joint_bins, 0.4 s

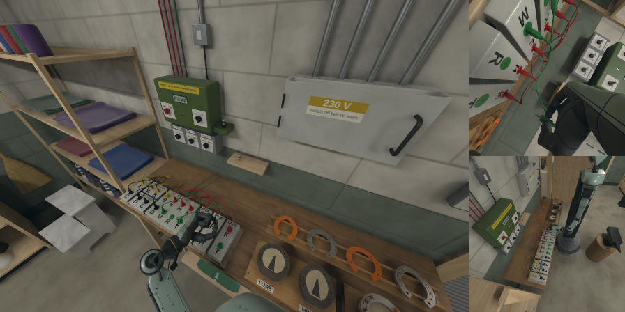R joints 20 -4 115 -83 -88 -15, 295 -350 187, -79 -59 -14, 59 -80 1, 0, tips 23 42 128, 25 67 131, 8 54 76, -14 51 67. Torso joints 646. Base. Head -62 38. Camera 70 -76 839, 37 -70 -62, -88 -47 0

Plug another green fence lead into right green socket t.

123 116 130 125 121 139 1 128 128 128 128 128 128 128 128 128 128 128 128 128 128 128 128 128 128
